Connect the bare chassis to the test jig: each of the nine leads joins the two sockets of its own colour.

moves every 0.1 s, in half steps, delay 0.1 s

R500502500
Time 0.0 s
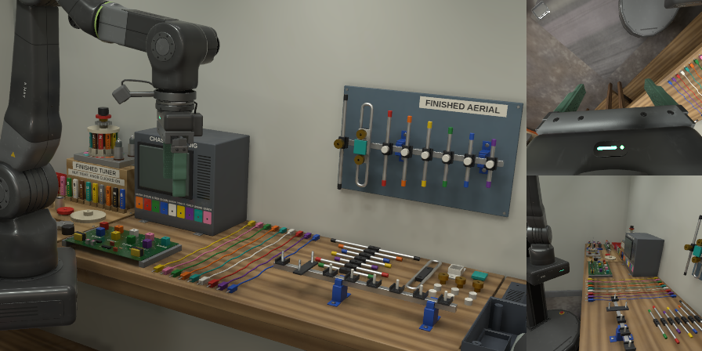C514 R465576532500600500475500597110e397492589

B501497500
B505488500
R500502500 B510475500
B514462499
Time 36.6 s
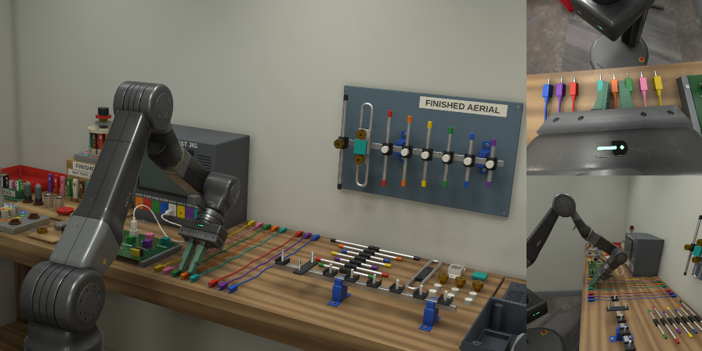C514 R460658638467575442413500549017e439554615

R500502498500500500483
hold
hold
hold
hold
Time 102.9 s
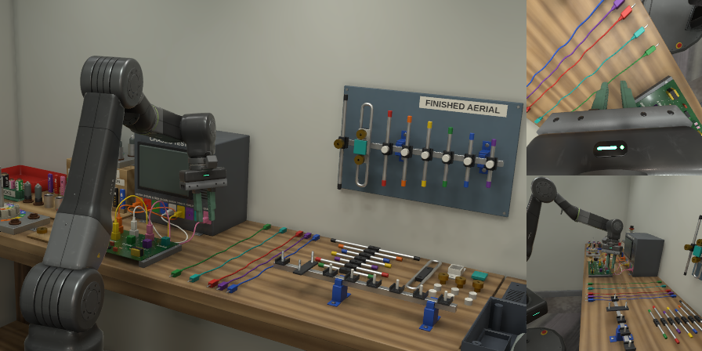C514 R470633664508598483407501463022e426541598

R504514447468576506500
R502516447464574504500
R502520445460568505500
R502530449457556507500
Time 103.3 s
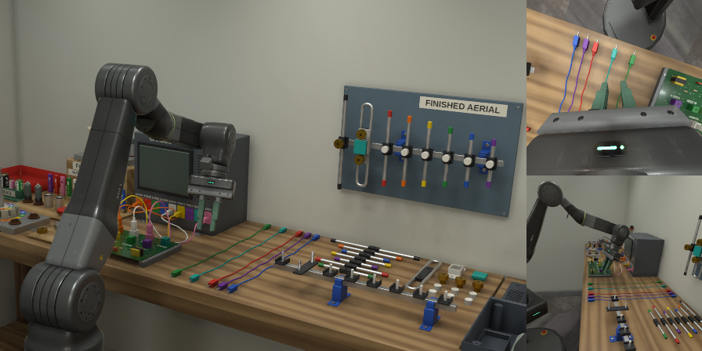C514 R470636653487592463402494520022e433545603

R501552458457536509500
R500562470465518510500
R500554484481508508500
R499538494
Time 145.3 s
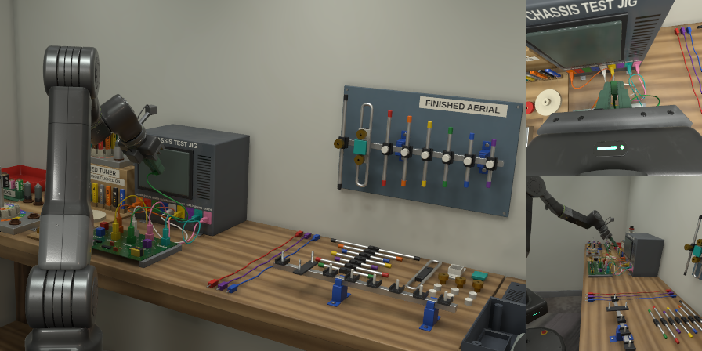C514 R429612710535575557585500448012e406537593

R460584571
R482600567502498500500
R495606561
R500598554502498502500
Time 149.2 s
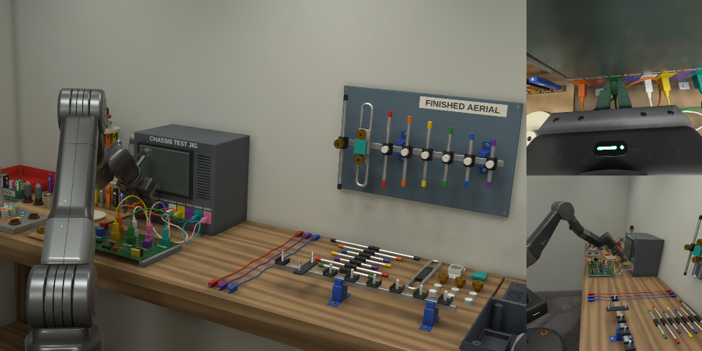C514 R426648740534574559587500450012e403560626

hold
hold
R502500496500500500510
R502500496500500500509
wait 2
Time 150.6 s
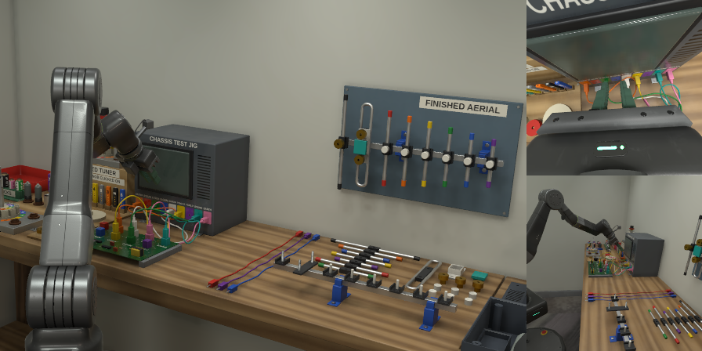C514 R429623727535575555581505442021e404548611

R558480415498572536500
R558502413498580536500
R556510413498584534500
R556514415498584530500
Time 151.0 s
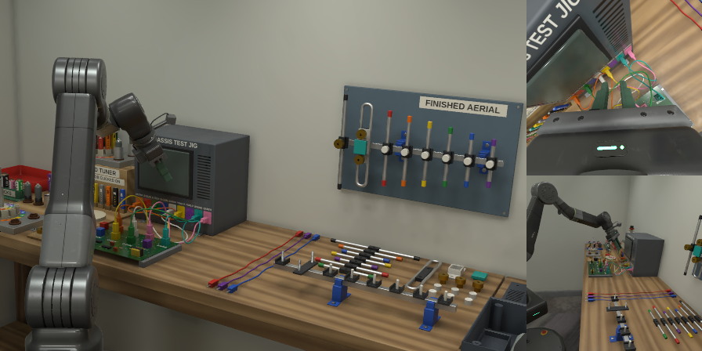C514 R442619707538587532529522407021e409541602

R554512415497584529500
R552510415495586527500
R550510415493586523500
R550510415492586519500
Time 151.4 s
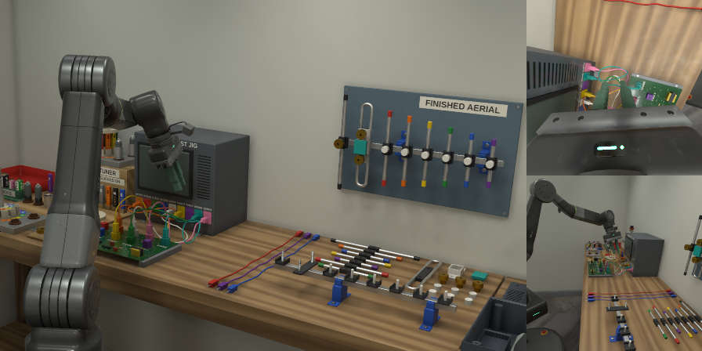C514 R452620692533594510473520406021e413540600

R549510418490588517500
R549510418488588516500
R547510420485586512500
R545506420485584510500
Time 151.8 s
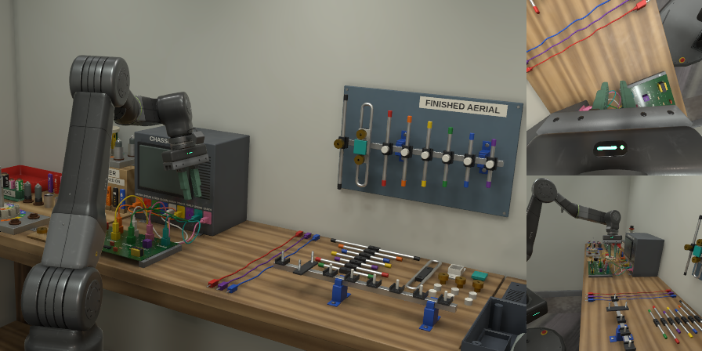C514 R462622674520597486420507441021e419540599

R545506422481584508500
R545506422479582507500
R543510424474580505500
R541514423470578506500
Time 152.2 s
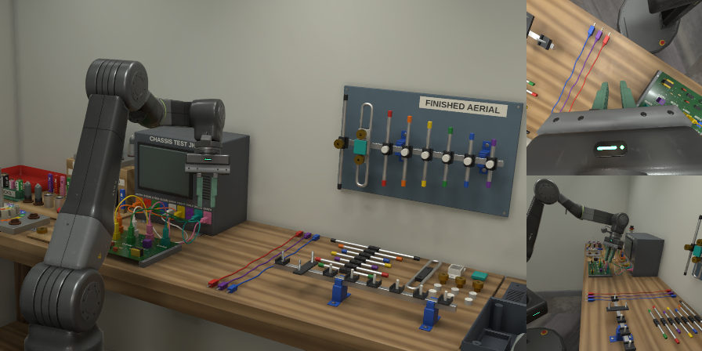C514 R471623658499594466400498498021e428542600

R539528423466572506500
R538554429465558508500
R533580438465540510500
R525596455471520510500
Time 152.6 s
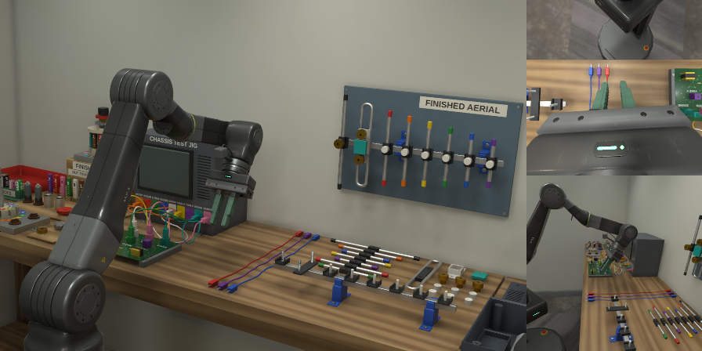C514 R480631642473583451411499546021e440547604

R515598470479506509500
R506576485489500505500
R501550494
R500524498
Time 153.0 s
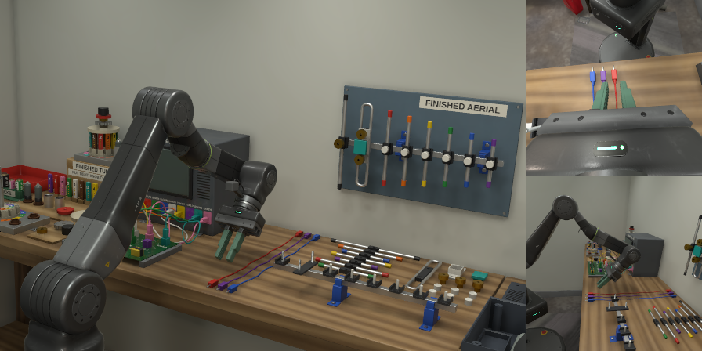C514 R483649637466574442414500551021e449557613

hold
hold
hold
hold
R483514476502498500500
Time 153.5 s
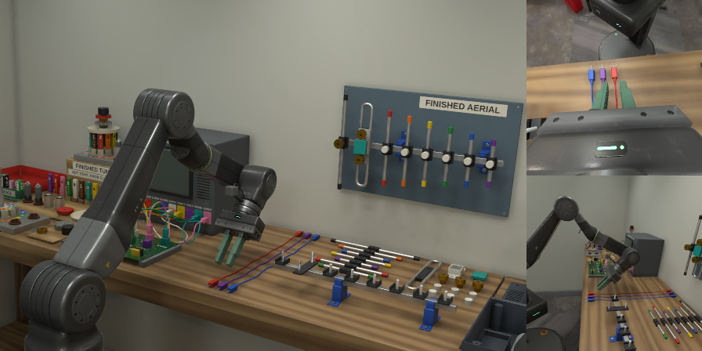C514 R483651637466574442414500551021e450558614

R468528453
R473532457
R485530474
R492524487
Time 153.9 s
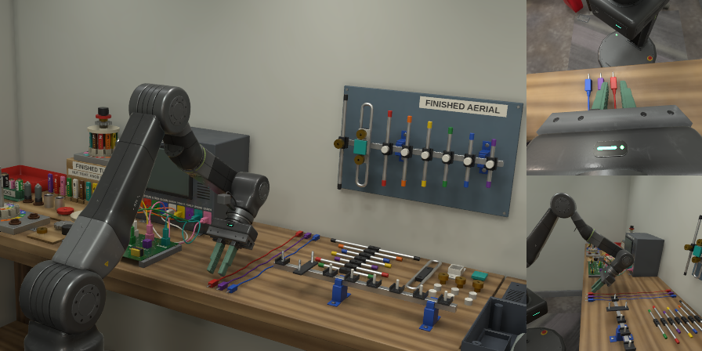C514 R478656630467574442413500550021e448555611

R495514493
hold
R500502498500500502479
hold
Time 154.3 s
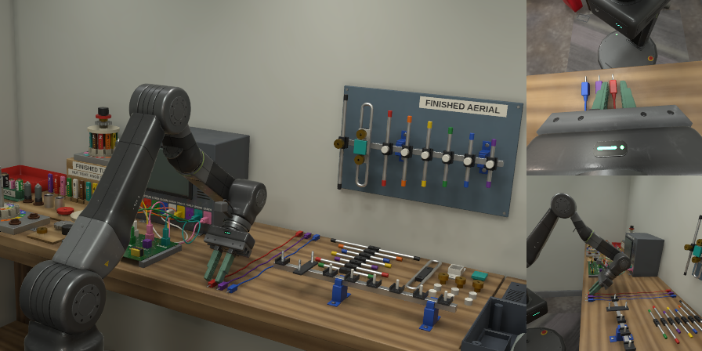C514 R477658628467574442413500550021e448555611

hold
hold
hold
hold
hold
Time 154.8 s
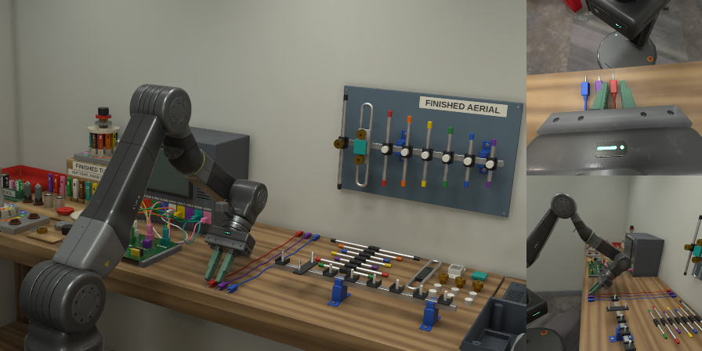C514 R477658628466574442413499550019e448555611

hold
hold
hold
R494470501502498498500
R487438506505498493500
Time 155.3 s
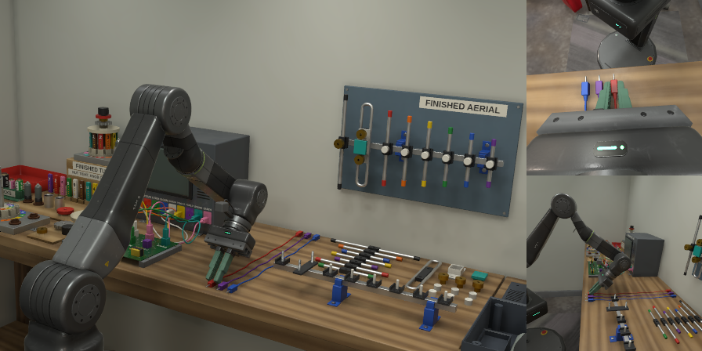C514 R477656628467574442413500549012e447554610

R475414525510496487500
R465404544516494482500
R460398557520494482500
R460396557522496481500
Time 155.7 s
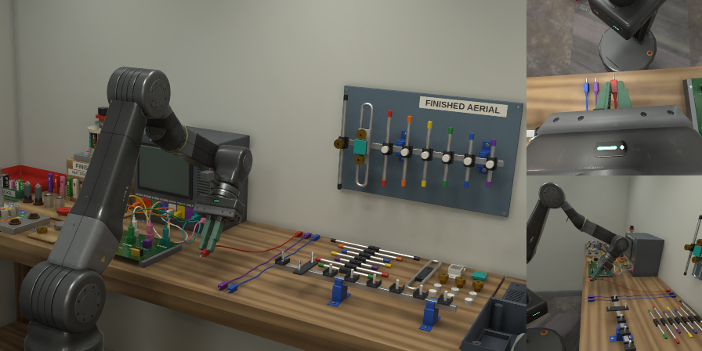C514 R470636637479584450412505546012e435543600

R459396559524496483500
R459396559524496483500
R459398559524498485500
R459398559527500487500
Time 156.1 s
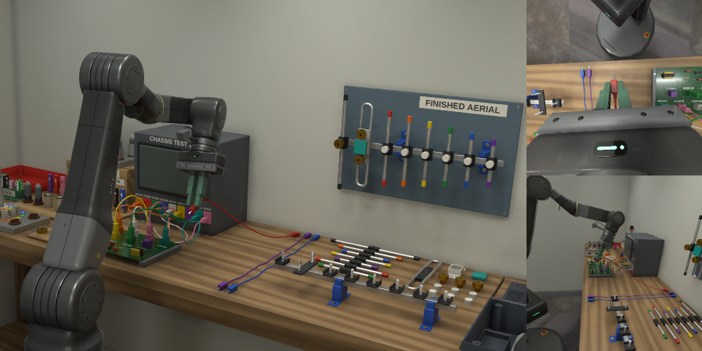C514 R461613650491593465411508545012e425537591

R459398559529500489500
R459398559527500489500
R462406555525500491500
R465418548523502493500
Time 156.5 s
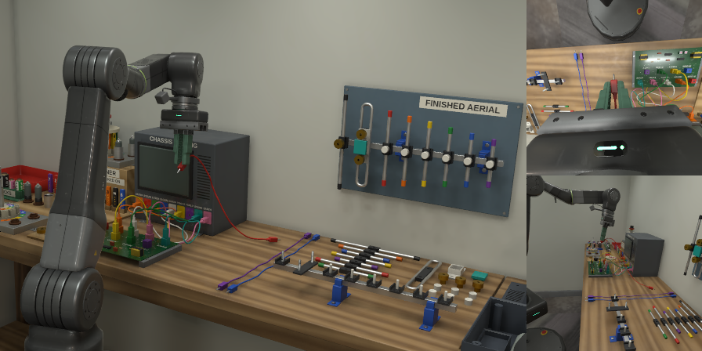C514 R453593662499598482412507547012e420535586

R469430544521502493500
R469442540519504494500
R468456538519506492500
R468464538517506490500
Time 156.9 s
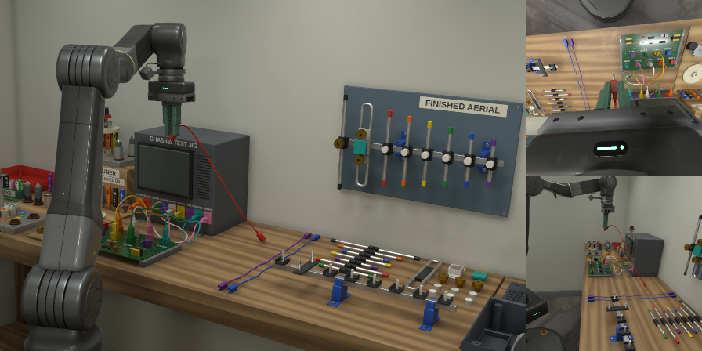C514 R447578671504600498413505550012e417534586

R466478538517508488500
R464496537516510486500
R453530542517516476500
R439564550520520465500
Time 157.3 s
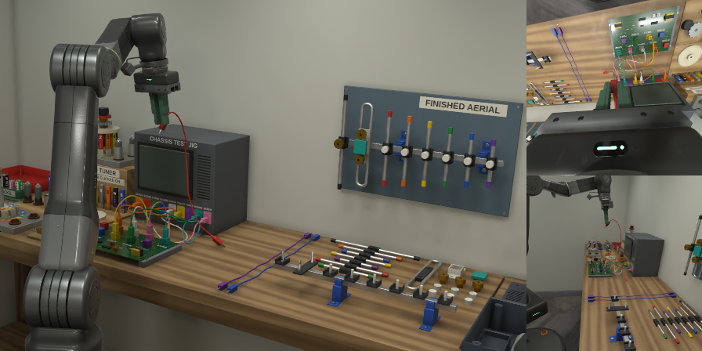C514 R439575680515598509418507556012e413534585

R433586550524516461500
R437594544526508463500
R438598542526500467500
R437600544529494470500
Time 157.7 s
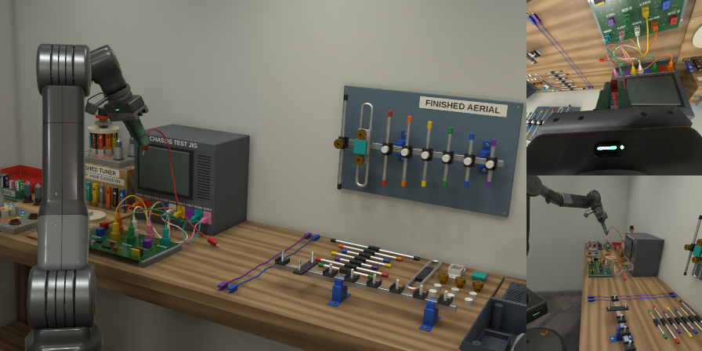C514 R423596691545586524428519567012e403535586

R435600544532488478500
R433600544530484484500
R431598544529480492500
R431600544526476499500
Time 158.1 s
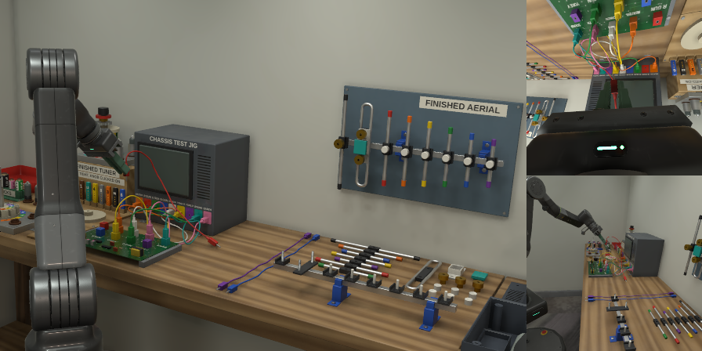C514 R408617701551572547423514563012e396538593

R433598542523476505500
R440594537518478512500
R458580523511484511500
R481562510505492507500
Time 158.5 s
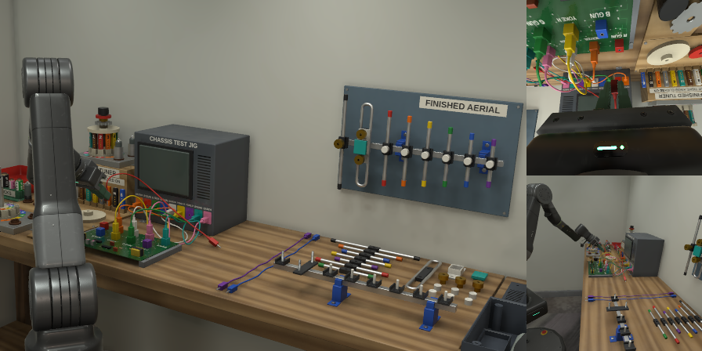C514 R395636709539567563414502551012e392543602

R495544505
R500532502
R504518498
R504506498
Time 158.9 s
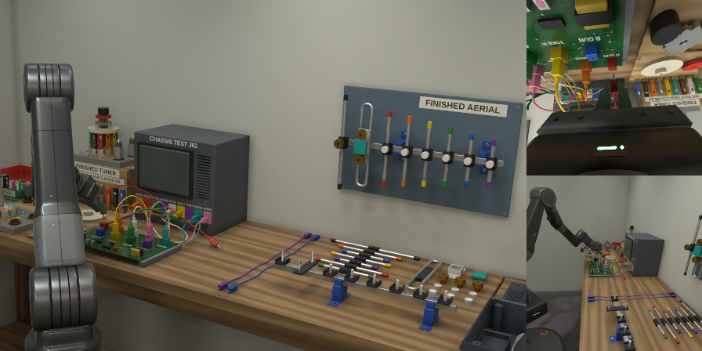C514 R394643710538567564414500550012e391546606

hold
hold
hold
hold
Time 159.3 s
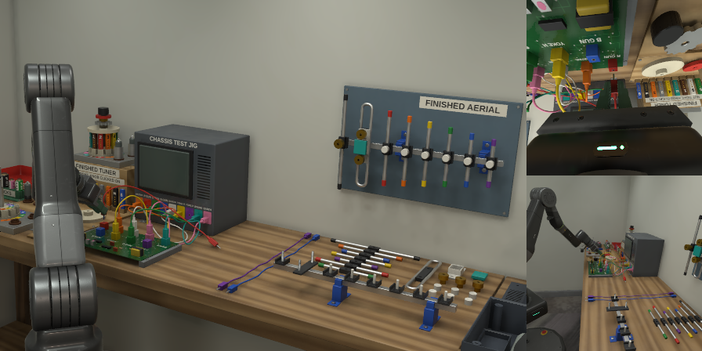C514 R395643710538567564414500550012e392546606

hold
R502504498500498500500
R502508500
R502510500500498500500
R500512500
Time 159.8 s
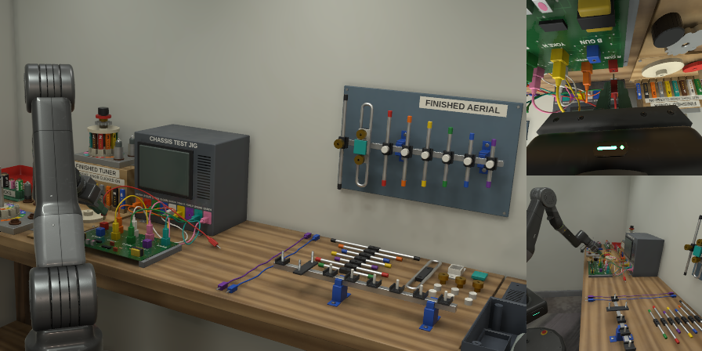C514 R395644710537567564413501550012e392546606

R502514498
R502514498
R502512498
R502514498
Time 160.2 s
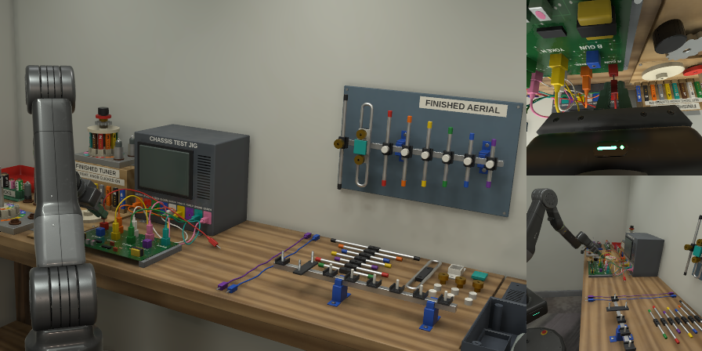C514 R395646710537567565413501549012e392547607

R502516498
R502516498498500500500
R502518498496500502500
R502522498494500503500
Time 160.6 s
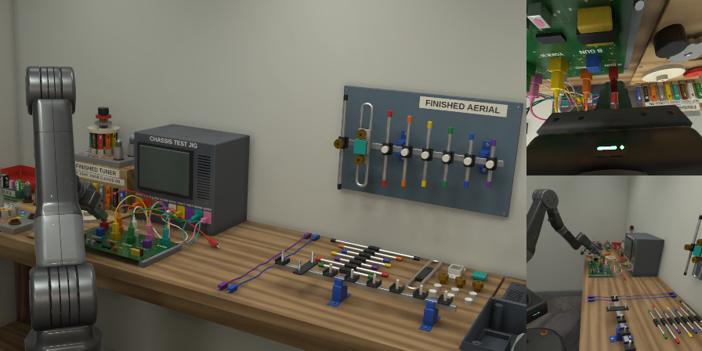C514 R395648710537566565413501549012e391548608

R502524498494500503500
R500524498
R500530498494500503500
R502534498493500505500
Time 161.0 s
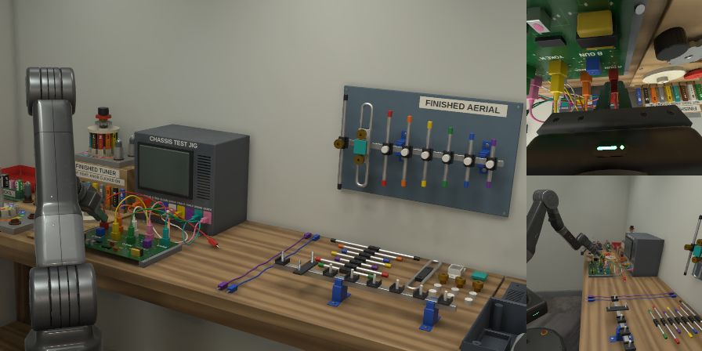C514 R395649710537567565413500549012e391548609

R500502500500500500500
R500502500498500500500
hold
hold
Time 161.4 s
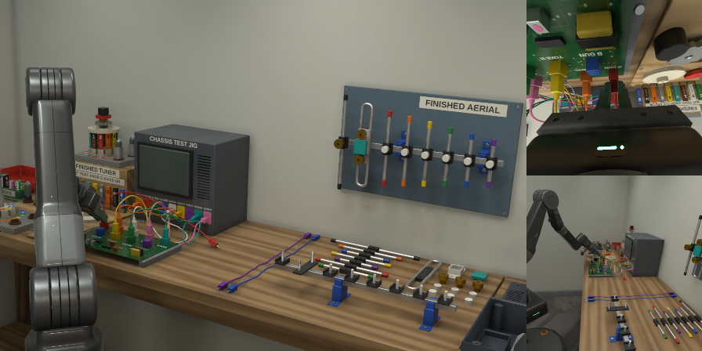C514 R395649710537567564413501549012e391548609

hold
hold
R500500498
hold
R500498498
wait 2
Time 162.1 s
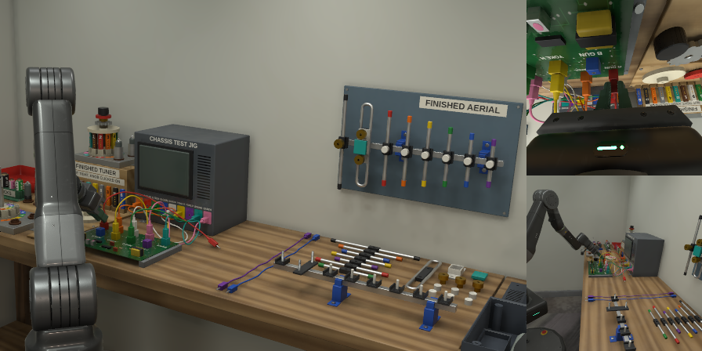C514 R395649710537567564413501549012e391548609

R500500498
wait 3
R500500498500500500510
R500500498500500500509
hold
hold
R502502498
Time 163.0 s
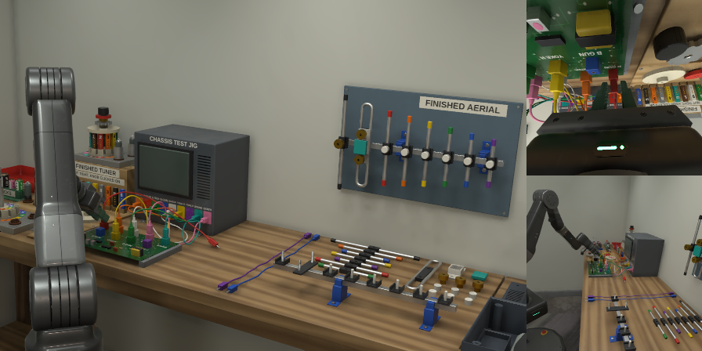C514 R395648710537567564413501549021e391548608

hold
R499492492
R491464479
R492432471
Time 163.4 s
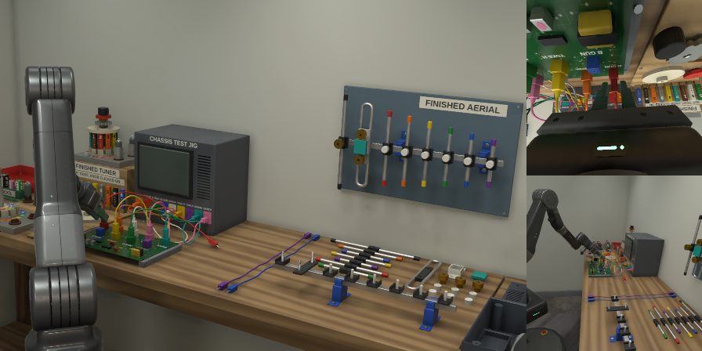C514 R394647709537568564413501549021e391547608

R509402477500500498500
R535392486493496491510
R558400493481490476500
R574424495467484462500
